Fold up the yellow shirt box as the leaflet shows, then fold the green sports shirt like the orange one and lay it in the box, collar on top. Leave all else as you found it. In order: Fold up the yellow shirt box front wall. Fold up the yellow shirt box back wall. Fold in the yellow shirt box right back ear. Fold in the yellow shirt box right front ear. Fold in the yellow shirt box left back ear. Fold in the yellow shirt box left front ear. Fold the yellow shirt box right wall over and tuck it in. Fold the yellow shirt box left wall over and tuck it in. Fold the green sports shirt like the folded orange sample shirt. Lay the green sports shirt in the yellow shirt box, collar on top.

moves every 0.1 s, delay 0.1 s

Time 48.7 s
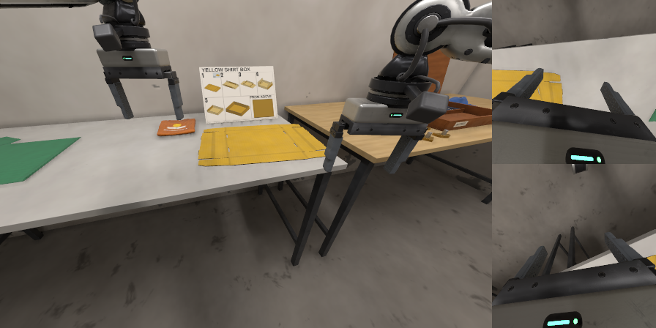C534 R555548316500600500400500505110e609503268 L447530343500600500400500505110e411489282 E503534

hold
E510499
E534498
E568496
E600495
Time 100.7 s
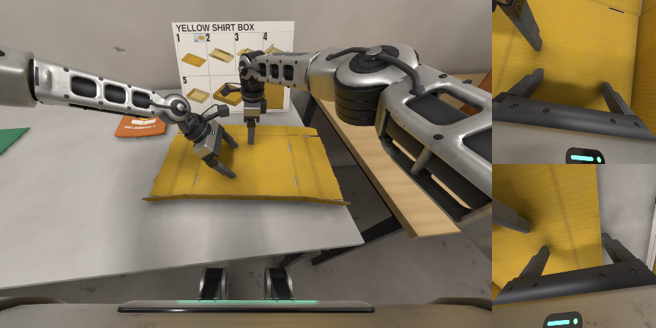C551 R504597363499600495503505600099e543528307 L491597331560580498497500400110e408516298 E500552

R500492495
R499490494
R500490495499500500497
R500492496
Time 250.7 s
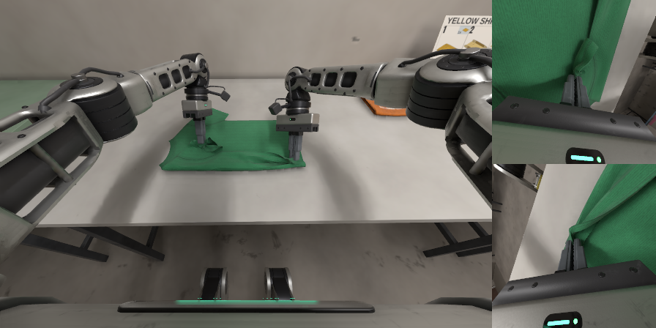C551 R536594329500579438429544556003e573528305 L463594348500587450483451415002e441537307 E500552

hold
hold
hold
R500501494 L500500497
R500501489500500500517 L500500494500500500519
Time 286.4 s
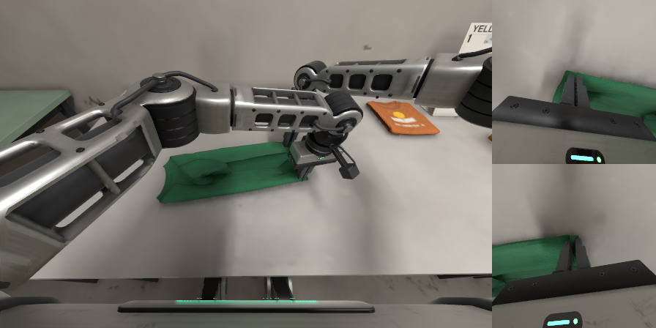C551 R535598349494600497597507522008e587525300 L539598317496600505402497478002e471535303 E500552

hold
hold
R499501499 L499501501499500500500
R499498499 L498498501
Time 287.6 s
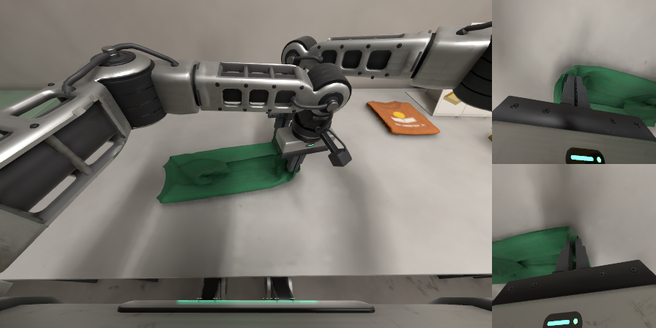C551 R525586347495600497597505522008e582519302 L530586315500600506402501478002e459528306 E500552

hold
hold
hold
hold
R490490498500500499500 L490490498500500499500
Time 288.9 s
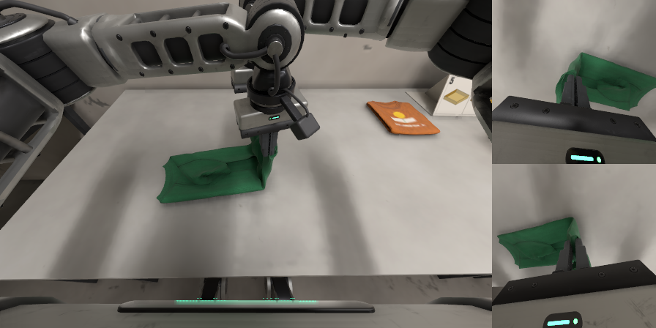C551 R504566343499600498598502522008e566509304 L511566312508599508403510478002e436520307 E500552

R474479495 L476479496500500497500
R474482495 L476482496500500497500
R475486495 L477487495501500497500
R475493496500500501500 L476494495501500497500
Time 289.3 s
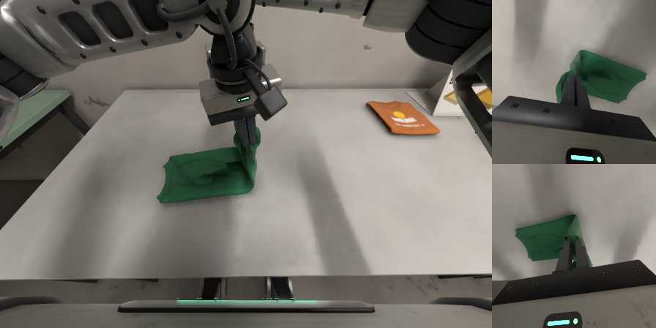C551 R493557341499600498598501522008e556505304 L500557310513599509403515479002e424517304 E500552

R475501496500500502500 L476501496500500497500
R475510495500500502500 L477509496500500497500
R475516495500500502500 L477516496
R475520496500500502500 L477521496500500498500
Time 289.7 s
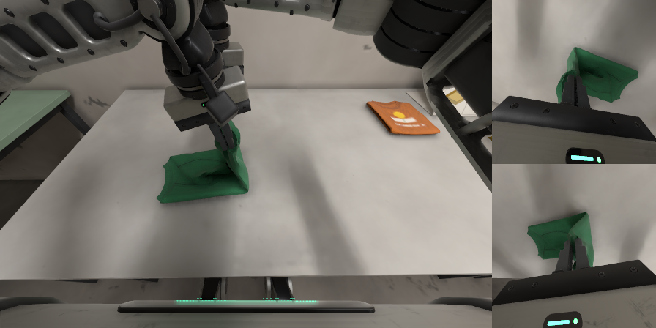C551 R482559339497600498597503522008e547506304 L490559308518598510404519479002e411519300 E500552

R475523496499500502500 L477523496500500497500
R475525495499500502500 L477524496501500497500
R476525495500500502500 L477525496501501497500
R477524496500500503500 L478525495501500497500
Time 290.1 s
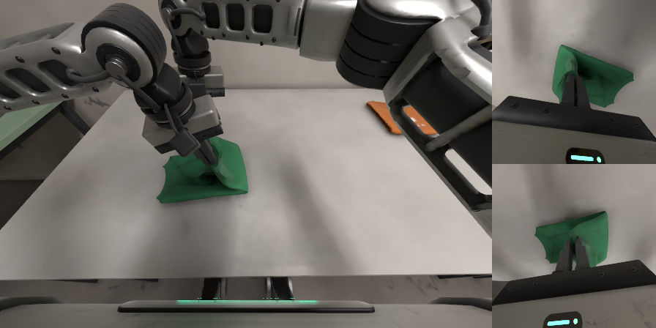C551 R471569337494600497597506522008e538512304 L480569306522597511405523479002e399527292 E500552

R477524496 L479524496500500497500
R478524496500500502500 L480524496500500497500
R480522496500500502500 L481522497501500498500
R488513498 L489513498
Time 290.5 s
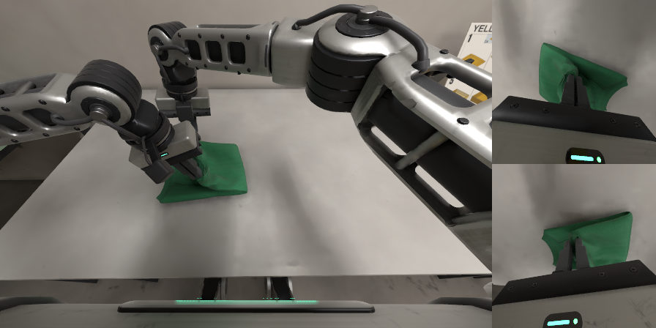C551 R461579335491600496597510522008e530519302 L470580304526596511406528479002e388533282 E500552

R496504499
L500500500
hold
hold
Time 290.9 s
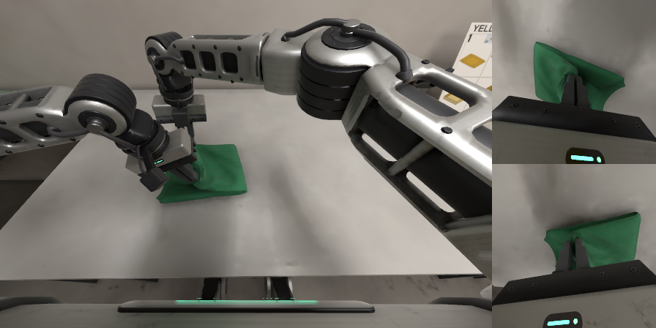C551 R459582335490599496597510522008e527521302 L468582304526596512406528480002e385534278 E500552

R492506499499500503500 L492506499500500498500
R484512497499500506500 L484512497501500496500
R481514495499500506500 L481514496
R483512496499500505500 L484513497500500498500
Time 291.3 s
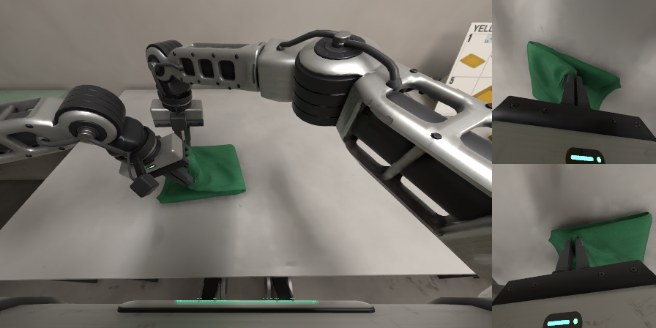C551 R455585334485599495596516522008e526523301 L464585303529595512407531480002e381535273 E500552

R487512497499500505500 L487512497500500498500
R490510498499500505500 L489510498501500498500
R494506499 L494506499
L499501500500500499500
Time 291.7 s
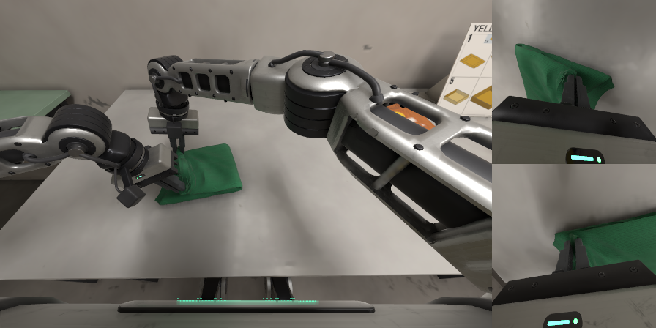C551 R449590333478597494595522521008e524528300 L458590302532594513408534480002e377536264 E500552

L500500500
hold
R500499500500500500514 L500500500500500500520
hold
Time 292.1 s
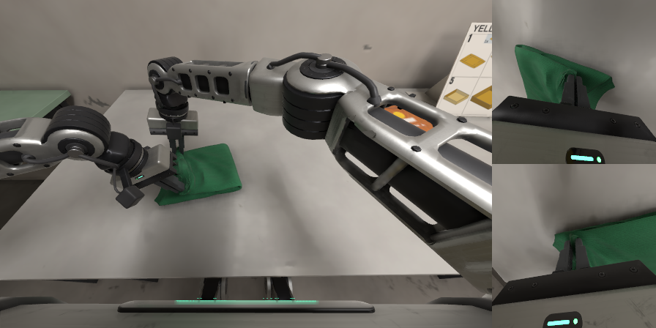C551 R449590333478597494595523522008e523528300 L458590302532594513408535480002e376536263 E500552

R500499500500500500528 L500498500500500500526
R500496500 L500496500500500501500
R501492500500500500503 L500492500499500503503
R503485501500500499500 L503485500499500505500
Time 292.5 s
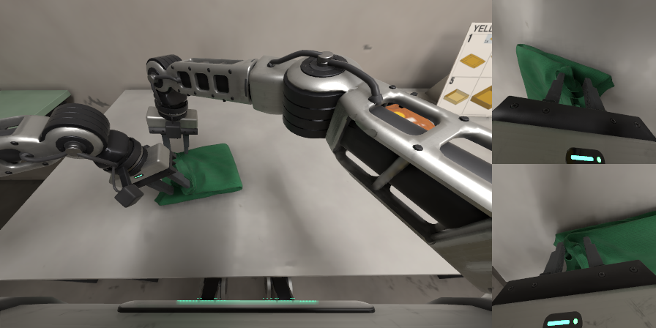C551 R449588333478597494595523522039e523528300 L458589302531594513408533480039e376536263 E500552

R504480501500500498500 L504480501499500507500e509491520
R503486500 L503486501499500505500
R501495500 L501495500
hold
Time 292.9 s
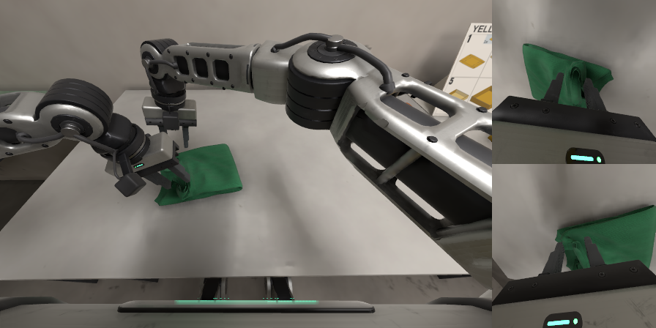C551 R450583333480598494595521522039e524524300 L460583302524596511406526480039e379533269 E500552

hold
hold
hold
R508501502500499499500 L508501502499499503500
R516501504501498499503 L517501504498498506503
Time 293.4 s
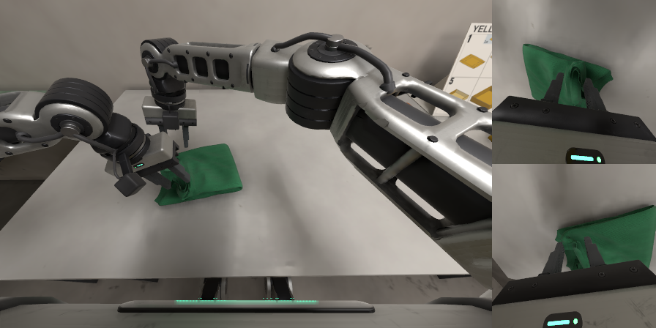C551 R451582333480598494595521522039e524524300 L460583302524597511406526479039e379533270 E500552

R525500507501497498500 L525501506498497509500
R529500507501497497504 L529500507497496511500
R531501507501496497500 L531500507497496511500
R531502508500496497505 L531501507497496511500
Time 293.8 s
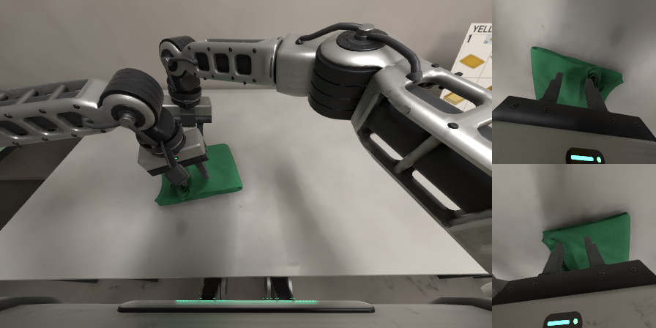C551 R462583336484599494595517526043e532523304 L471583305509599508404511474042e392534287 E500552

R530503508500497498500 L530502507497496510500
R528505508500498498500 L529504507497497510503
R526508508 L527507508498499508500
R523510507500499499500 L524510507498500506500
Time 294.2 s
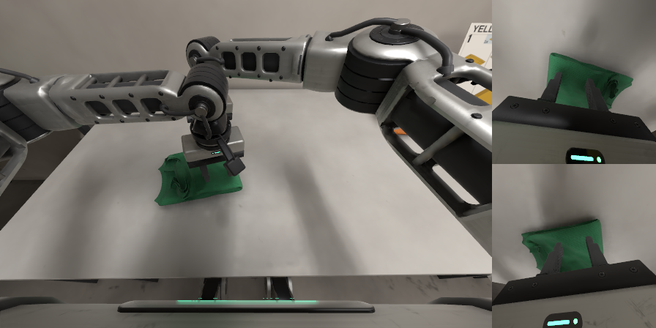C551 R474584339487599494594514530044e543522306 L484584308493600503405495469045e414533301 E500552

R518509506 L519511506499500505500
R514507505e509499501 L515508505499500504500
R508505503 L508504503
R502501501
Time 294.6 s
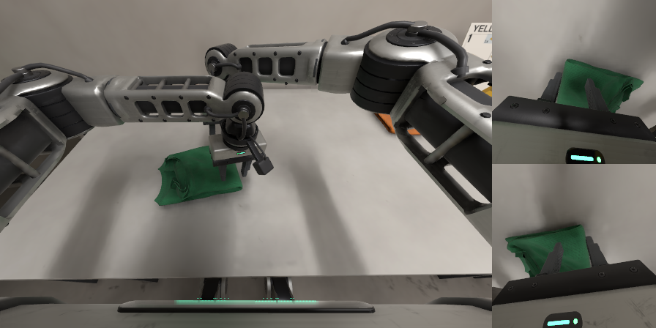C551 R482588342488599494594513531044e549522307 L492588310486599501406487469045e427534306 E500552

L500500500
hold
R500501500 L500501500
R500508500 L500508499
R500515500 L500515498499500500500
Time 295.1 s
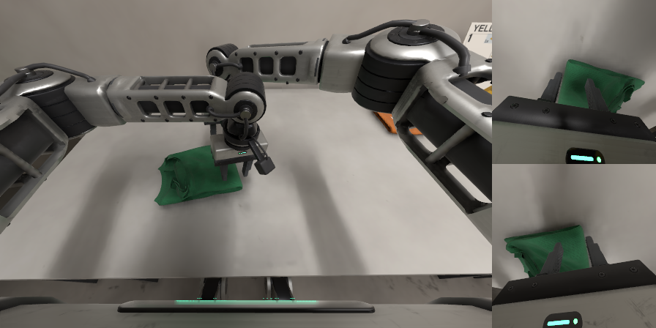C551 R482588342488599494594513531044e549522307 L492588311486599501406487469045e428534306 E500552

R500518501 L500518498
R500517501 L499517498499500500500
R499511500 L500510499
L500503500
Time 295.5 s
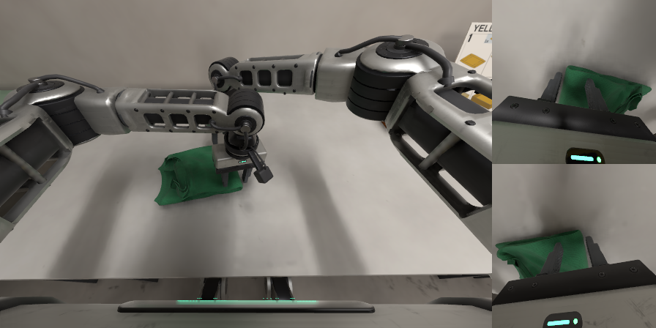C551 R482595342488599494594513531044e548526307 L492595310486599500406487469045e428538305 E500552

R500500500
hold
hold
R500501500 L500502500
R500502500 L500503500
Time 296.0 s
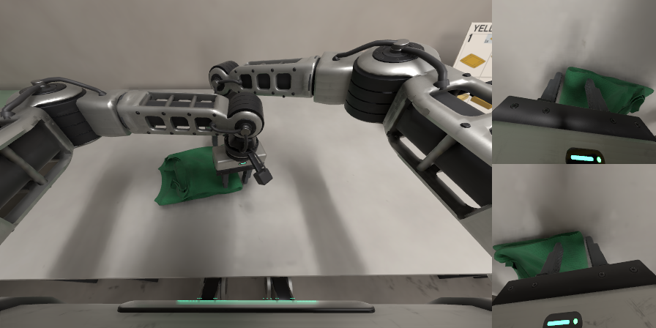C551 R482596342488599494594513531044e548527307 L492596310486599500406487469045e428538305 E500552

L499503500
R500502500 L499503500
L499503500
R500502500 L500503500
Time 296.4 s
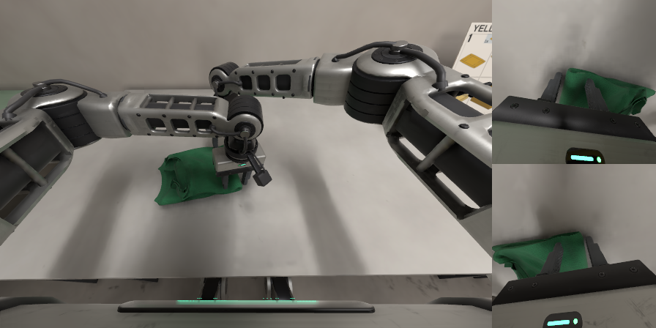C551 R482597342488599494594513531044e548527307 L492597310486599500406487469045e428539305 E500552

R499502500
L500502500
R500502500 L499503500
R500502500500500500493 L499503500500500499492
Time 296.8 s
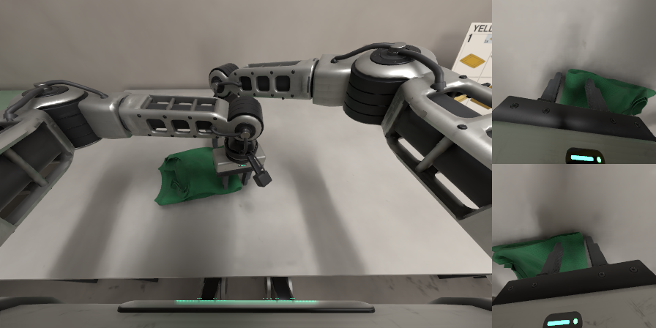C551 R482597342488599494594513531044e548527307 L492598310486599500406487469045e428539305 E500552

R500502500
hold
L501503501500500500497
R500503500
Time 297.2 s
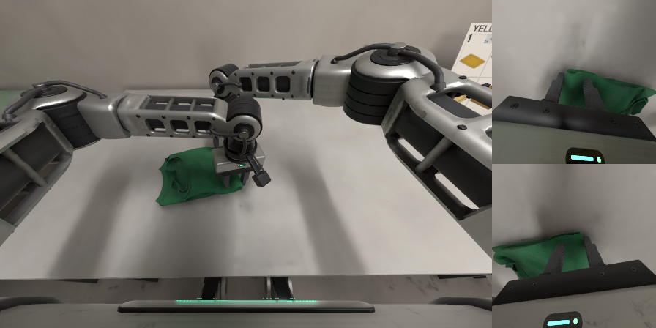C551 R482597342488599494594514531037e548528307 L492598310486599500406487469035e427539305 E500552

hold
R500503500
hold
R500504500500500499500 L501502500
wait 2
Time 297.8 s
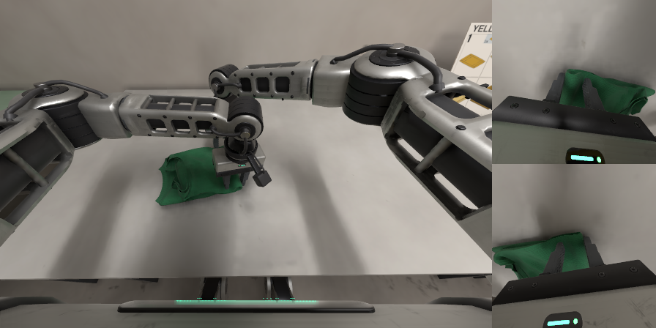C551 R482598342488599494594513531037e548528307 L492598310486599499406486469035e428539305 E500552

L501503501500500499503
hold
L500502501
L500502500500499499497
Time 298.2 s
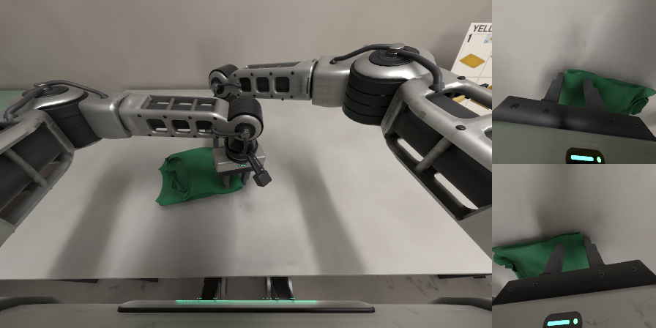C551 R482597342488599494594513531037e548528307 L492598310486599499406487469038e428539305 E500552

R501504500
hold
L500503501
R500504500500500499497
R500504500500500499490
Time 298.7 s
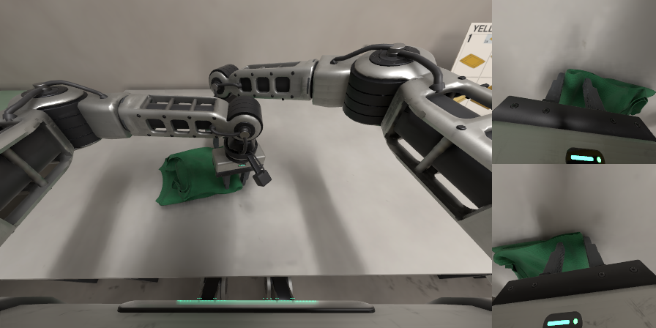C551 R482598342488599494594514531037e548528307 L492598310486599499406487469036e427539305 E500552

R501504500500500499505
R502505501500500499508
R500504500500500500490 L500502500500500500493
hold
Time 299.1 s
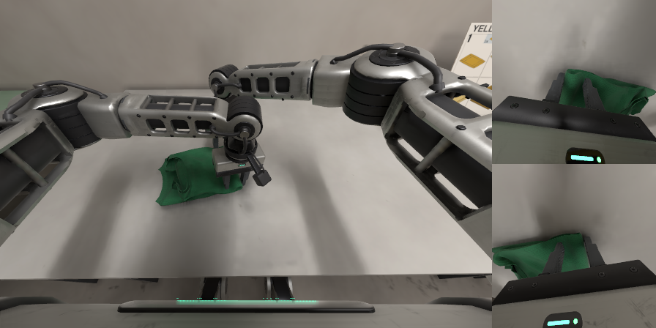C551 R481598342488599495594513531037e548528307 L492598310486599499406487469036e427539305 E500552

R502504500500500499497 L501503501
hold
R502504501500500499492 L501503501500500499492
hold
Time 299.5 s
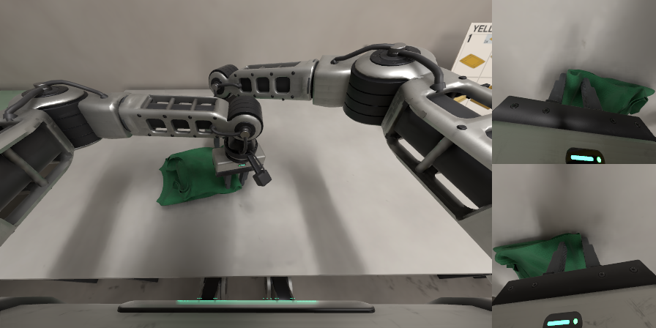C551 R481597342487599495594514531030e548528307 L492598310486599499406486469029e428539305 E500552

R502505501499501499492 L501503500500500499492
hold
R502505500500500498492 L500503501500500500492
R503504500500500498492 L500503500500500500492
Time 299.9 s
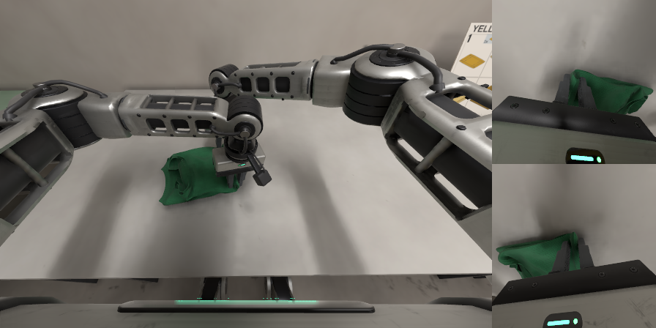C551 R481597342487599494594514531017e548528307 L492597310486599499406487469016e428539305 E500552

R502504500500500499494 L500503500500500499495
R501505500500500499494 L500503500500500499495
hold
R501504500
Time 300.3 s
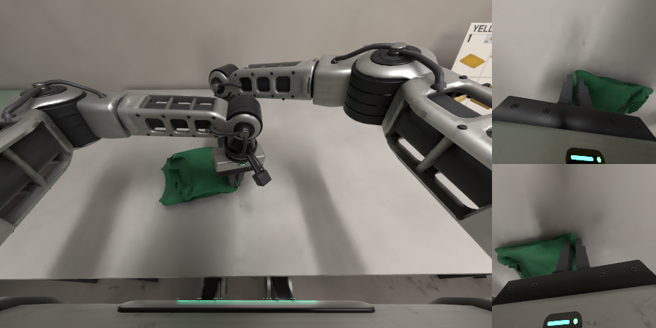C551 R482597342488599495594513531008e548528307 L492597310487599500406487469008e427539305 E500552

L500504501
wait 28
R500498500 L500498501
R499491500500500499500 L500491500500500499500
R496483499501500498500 L498483499501500498500
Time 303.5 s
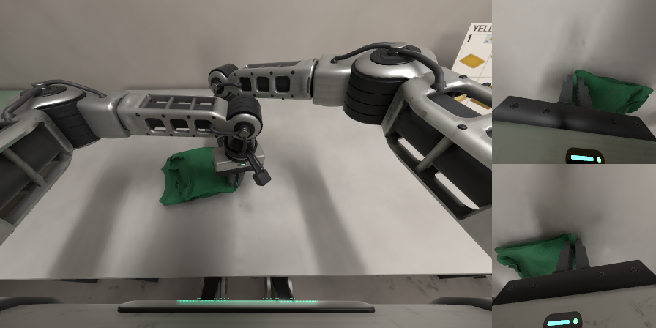C551 R482597342488599495594513531008e548527307 L492597310487599499406487469008e427539305 E500552

R494477497501500497500 L495477497501500497500
R493474497501500496500 L493475497501500496500
R494474497501500496500 L493475497501500496500
R494474496501500497500 L495474497501500497500
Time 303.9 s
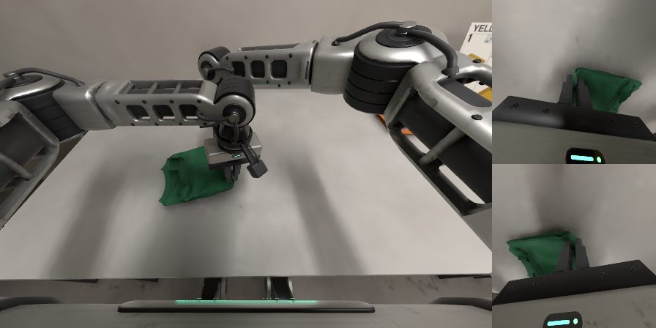C551 R480588341492600496595509531008e545522306 L490588309491600501405492469007e423535304 E500552

R496474497501500498500 L497474496501500498500
R497474497500500498500 L497474496
R498474497500500498500 L497474497500500498500
R497474496501500498500e497492498 L497474497501500497500e493480497
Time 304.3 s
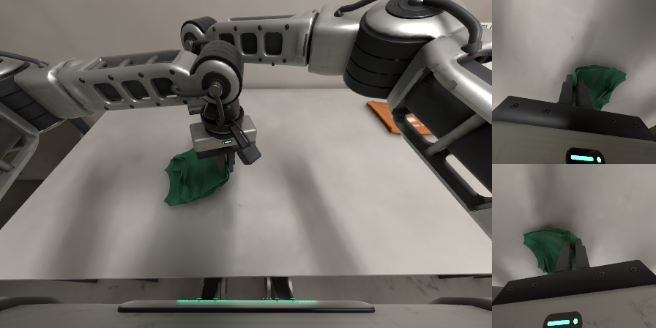C551 R478576339496600497595505531008e542515305 L488576307494600502405495469007e419529304 E500552

R497476497501500498500e494486496 L498476496e494475497
R498485498500500498500 L499485498e496483498
hold
hold
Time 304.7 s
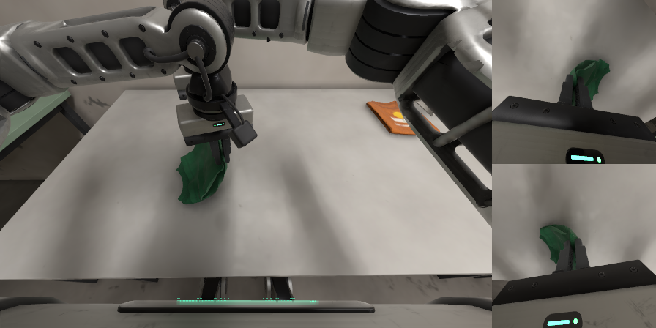C551 R476566338499600498595502531008e540510304 L487567306497600503405498469007e417521303 E500552

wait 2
L500500500
hold
R500499500 L500499500
R500492500 L499491500500500499500
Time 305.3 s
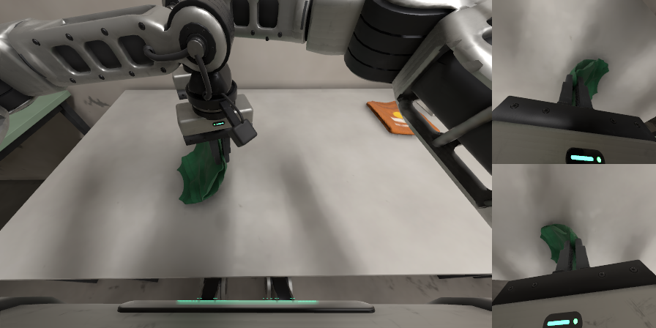C551 R476567338499600498595502531008e540510304 L487567306497600503405498469007e417521303 E500552

R499484500 L499483499
R498480499 L499480499
R499480500501500499500 L499481500e498483497
R499480500 L499481500500500499500e497478495
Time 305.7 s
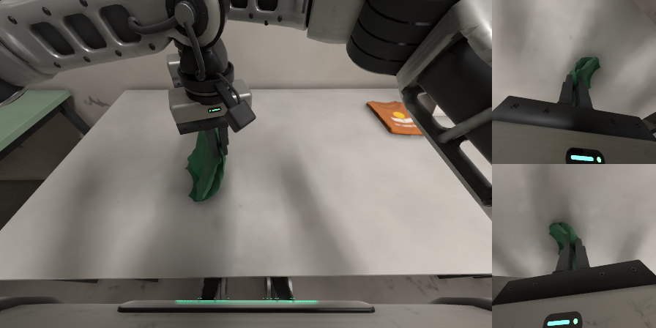C551 R476560338499600498595501531008e539507303 L486560306498600503405499469007e417518302 E500552

R498480499 L498480499e497482495
R498480499500500499500 L498480499e498487496
R500480500 L499480500e500489497
R506480501500501500500 L504480500500501499500e504484497
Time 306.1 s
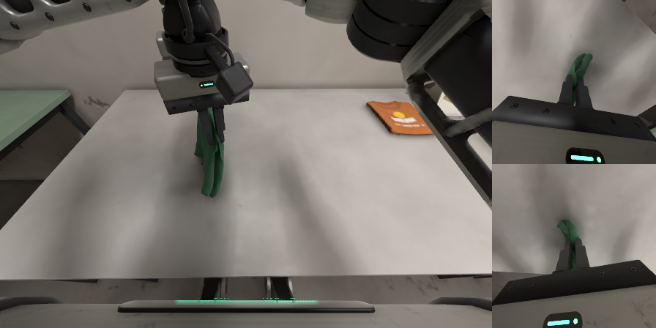C551 R475551338500600499595500531008e537503301 L486551306499600503405500469007e416510300 E500552

R512480502500503500500 L510480501500502500500e509478497
R515479502500503500500 L513480501500503500500e513481499
R515479502500503500500 L513479501500503500500e513486500
R515479503500503500500 L511479501500503500500e512483497
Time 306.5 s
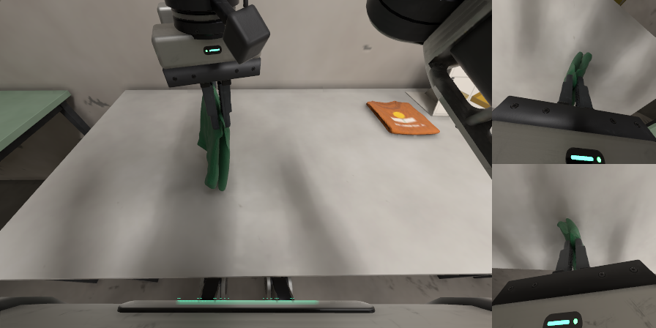C551 R481542338500600499596500528008e539499300 L490542306499600503404500472007e419503299 E500552

R516481503500503499500 L512480501500503500500e512479495
R518484502500504500500 L514484501500504500500e514484497
R521488502500505500500 L516489502500504500500
R523490503500505500500 L517491502500504500500
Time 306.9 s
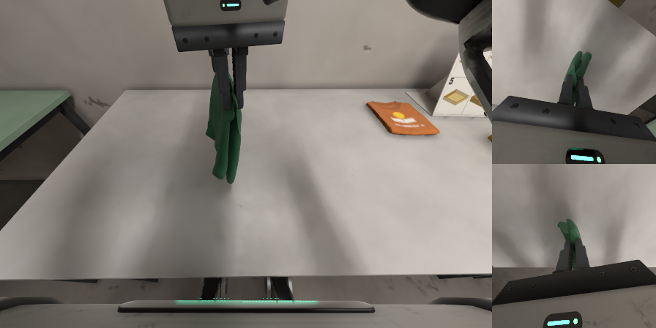C551 R488534339500600499597500523008e544495299 L496534307499600503403500477007e425495298 E500552

R522490503500504500500 L517490502501505500500
R522490502500504499500 L517490501501505499500
R522490503500505499500 L517490501500505499500e516489497
R522491503500505500500 L517490502500505500500e516485494
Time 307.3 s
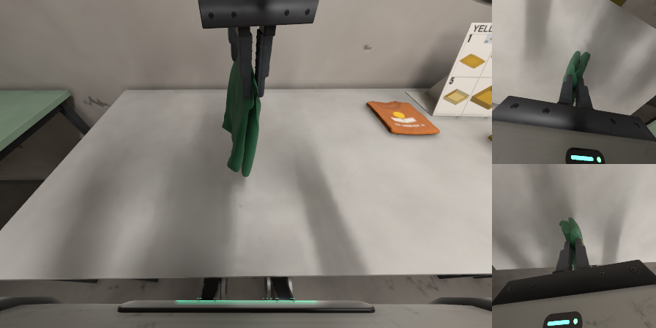C551 R498530340501600499599500516008e552493299 L503530307500600504401500484007e433493298 E500552

R523491502500505500500 L517491502500505500500e517488495
R521493502500505500500 L516493501500504500500
R518496502500504500500 L514496501500504500500
R517497502500504500500 L513497501500504500500
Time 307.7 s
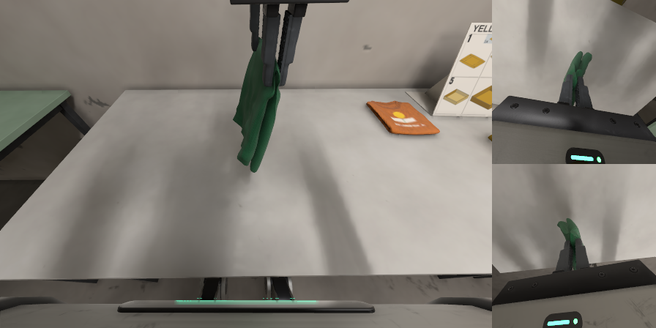C551 R507526342500600499600500509008e560491298 L510526308500600504400500491007e440488297 E500552

R517497502500504500500 L513497501500504500500
R517497502500504500500 L513497501500504499500
R518497502500504499500 L513497502500504499500
R518497502500504499500 L513497502500504500500
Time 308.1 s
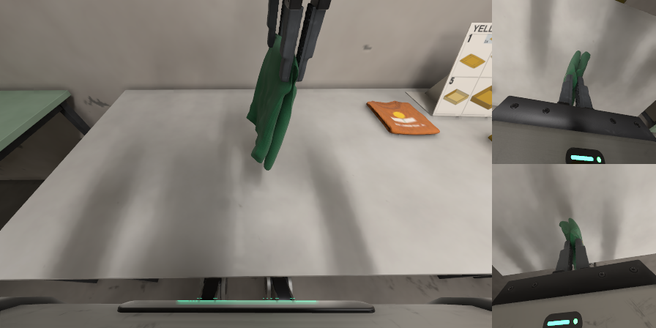C551 R515525342500600499600500503008e566491297 L516525309500600503400500497007e446488297 E500552

R516498502499503500500 L512498501501503500500
R510499501499502500500 L507499500501502500500
R503500500500501500500 L502499500
hold
